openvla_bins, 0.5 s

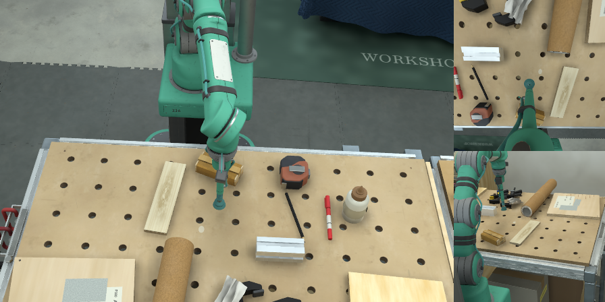R -19 138 1543, -4 65 76, -99 9 -12, 40. Camera 1339, 3 -66 -75

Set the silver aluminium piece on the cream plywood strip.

204 163 102 128 128 128 255
